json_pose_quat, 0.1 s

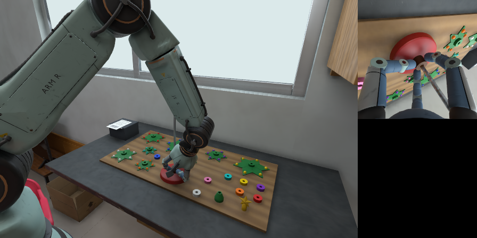R 433 -52 42, 20 49 -85, 31 79 53, 26, tips 0 -12 132, 22 12 146, -23 13 147. Base. Camera -35 -435 482, 73 58 -36, 62 -78 0
{"arm": {"position": [0.433, -0.052, 0.042], "rotation": [0.052, 0.181, 0.944, 0.270], "gripper": 0.026, "thumb": [0.000, -0.012, 0.132], "index": [0.022, 0.012, 0.146], "middle": [-0.023, 0.013, 0.147]}, "base": [0.000, 0.000, 0.000]}

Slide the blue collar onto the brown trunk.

{"arm": {"gripper": 0.030, "index": [0.025, 0.014, 0.147], "middle": [-0.024, 0.015, 0.147]}}
